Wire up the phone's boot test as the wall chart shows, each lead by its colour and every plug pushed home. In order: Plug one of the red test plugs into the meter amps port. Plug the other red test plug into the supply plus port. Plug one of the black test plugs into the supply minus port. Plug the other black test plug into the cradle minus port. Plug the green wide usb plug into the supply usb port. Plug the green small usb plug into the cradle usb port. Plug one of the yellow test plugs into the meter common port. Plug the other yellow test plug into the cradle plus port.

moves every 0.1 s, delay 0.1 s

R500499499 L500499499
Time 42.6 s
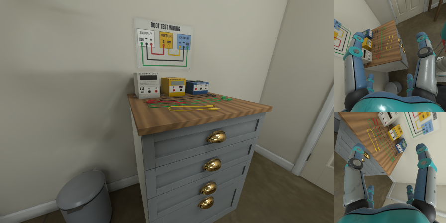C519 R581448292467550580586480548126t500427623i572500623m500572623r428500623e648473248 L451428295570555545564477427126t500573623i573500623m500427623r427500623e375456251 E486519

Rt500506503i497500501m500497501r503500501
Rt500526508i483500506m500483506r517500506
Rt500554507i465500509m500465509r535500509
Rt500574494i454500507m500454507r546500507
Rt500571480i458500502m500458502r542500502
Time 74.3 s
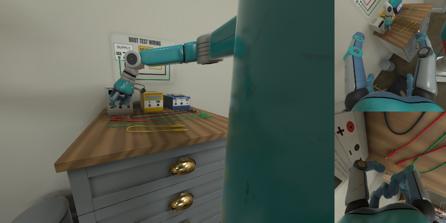C513 R443521375455589505489499401031t500478611i507500574m500523611r495500574e538466359 L418430241520555581597477492126t500573623i573500623m500427623r427500623e393458157 E442513

R497504509501500500500m500495500
R498504507t500503500m500496500
R499503505t500500499m500498499
R499502505t500503497i586500537m500492496r412500538
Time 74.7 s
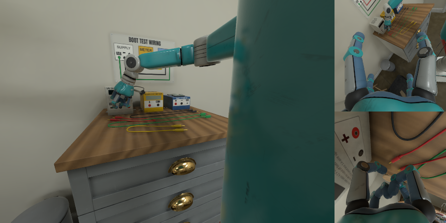C513 R441523378455589505489500401020t500483611i507500574m500516611r495500574e536468359 L418430241520555581597477492126t500573623i573500623m500427623r427500623e393458157 E442513

R499502505t500501500i588500535m500499500r410500536
R499501503t500503498i587500537m500495497r412500537
Rt500499501i589500535m500502501r410500536
Rt500501501i584500539m500502501r415500540
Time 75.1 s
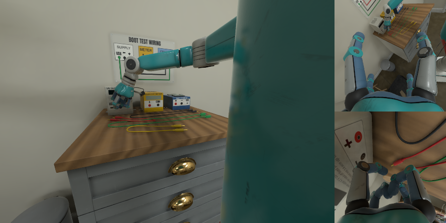C513 R441525380455589505489500401014t500485609i507500574m500512609r495500574e535469359 L418430241520555581597477492126t500573623i573500623m500427623r427500623e393458157 E442513

Ri583500540m500503502r418500542
Ri581500542r415500540
R502502499i587500537
R503507497500499500500i583500540
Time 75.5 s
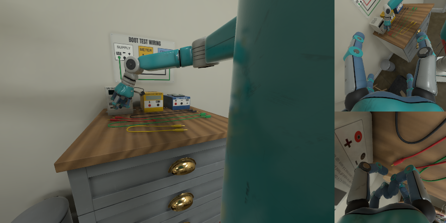C513 R441525380455589505489500401016t500485611i507500574m500515611r495500574e535469359 L418430241520555581597477492126t500573623i573500623m500427623r427500623e393458157 E442513

R504514496i587500537
R505519495500498500500i586500538
R505519499i583500540e501504501
R503515505500499500500i587500537e498505500
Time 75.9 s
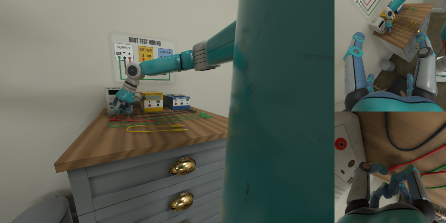C513 R443533378455589504491500400016t500485611i507500574m500515611r495500574e536471359 L418430241520555581597477492126t500573623i573500623m500427623r427500623e393458157 E442513

R502510507i584500539
R502507505i581500542
R501502503i587500537
Ri583500540
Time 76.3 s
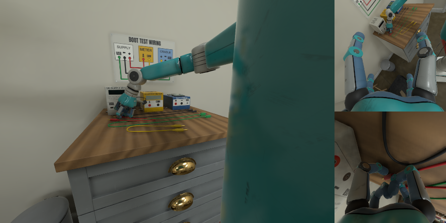C513 R443536381455589504491500400016t500485611i507500574m500515611r495500574e535473359 L418430241520555581597477492126t500573623i573500623m500427623r427500623e393458157 E442513

R501499500i587500537
R501499500i586500538
Rt500499500i583500540m500501500
R501497500i587500537
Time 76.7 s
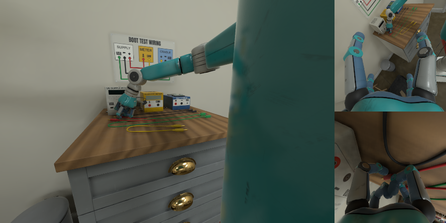C513 R443536381455589504491500400017t500485611i507500574m500515611r495500574e535473359 L418430241520555581597477492126t500573623i573500623m500427623r427500623e393458157 E442513

R500494500i584500539
R499488499i581500542
R499482498i587500537
R498478496i583500540 L501499499
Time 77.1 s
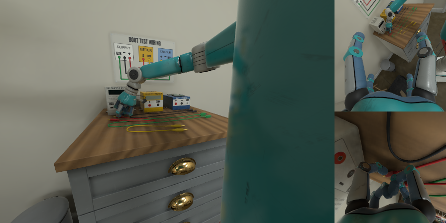C513 R443532381455589504491500400018t500485611i507500574m500516611r495500574e536472359 L418430241520555581597477492126t500573623i573500623m500427623r427500623e393458157 E442513

R495477493i587500537
R493480493i586500538
R494485494i583500540
R497491496i587500537
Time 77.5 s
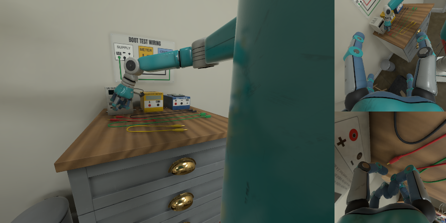C513 R440524378455589504491500400018t500485611i507500574m500516611r495500574e534469359 L418430241520555581597477492126t500573623i573500623m500427623r427500623e393458157 E442513

Ri584500539
R501498499i581500542
Ri587500537
Ri583500540m500499500
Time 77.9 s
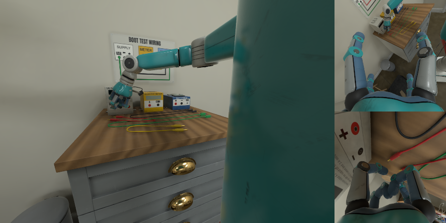C513 R440524378455589504491500400018t500484611i507500574m500516611r495500574e534468359 L418430241520555581597477492126t500573623i573500623m500427623r427500623e393458157 E442513

R502502500t500501500i587500537
R504508502i586500538
R506514503i583500540
R507518504i587500537
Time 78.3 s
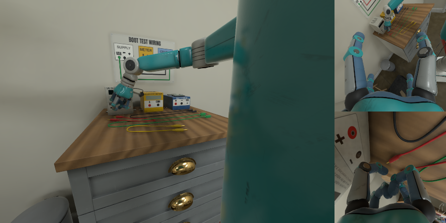C513 R441527379455589504491500400016t500485611i507500574m500515611r495500574e535470359 L418430241520555581597477492126t500573623i573500623m500427623r427500623e393458157 E442513

R507519504i584500539
R505517504i581500542e502504500
R503513503i587500537
R501507503i583500540
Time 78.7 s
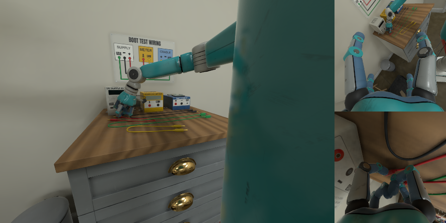C513 R443536380455589504491500400016t500486611i507500574m500515611r495500574e536473359 L418431241520555581597477492126t500573623i573500623m500427623r427500623e393459157 E442513

R501504502i587500537
Ri586500538
Ri583500540
Ri587500536
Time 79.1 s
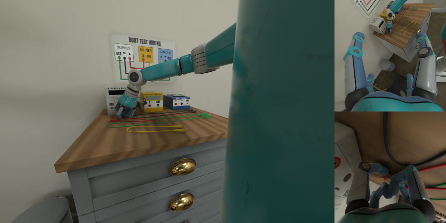C513 R443537381455589504491500400016t500486611i507500574m500515611r495500574e535474359 L418431241520555581597477492126t500573623i573500623m500427623r427500623e393459157 E442513

Ri584500539
R501499499i581500541
R501500499i587500536
Ri583500540
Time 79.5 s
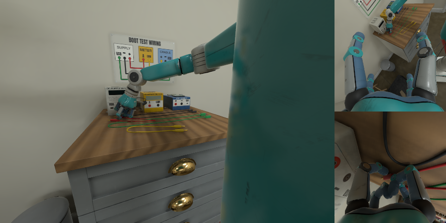C513 R443537381455589504491500400016t500485611i506500574m500515611r495500574e535474359 L418431241520555581597477492126t500573623i573500623m500427623r427500623e393459157 E442513

Rt500498500i588500536r409500535
Rt500499499i589500535m500498499r410500535
Rt500501498i586500538m500495497r413500538
Rt500503498i580500542m500493496r419500543
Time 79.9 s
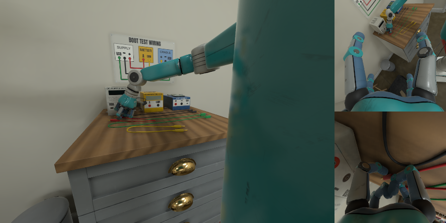C513 R443537381455589504491500400015t500485610i507500574m500513610r495500574e535474359 L418431241520555581597477492126t500573623i573500623m500427623r427500623e393459157 E442513

Ri575500544r423500545
Rt500500502i594500530m500500503r409500534
Rt500502503i591500533m500499504
R500499499t500503502i590500534m500504503
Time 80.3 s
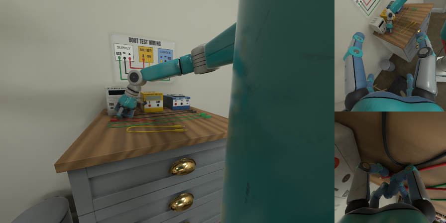C513 R443537381455589504491500400009t500487610i507500574m500510610r495500574e535474359 L418431241520555581597477492126t500573623i573500623m500427623r427500623e393459157 E442513

Rt500504501
Rt500503498i589500534m500496497r409500535
Rt500508494i586500537m500484490r413500538
Rt500513489i581500541m500477481r417500541
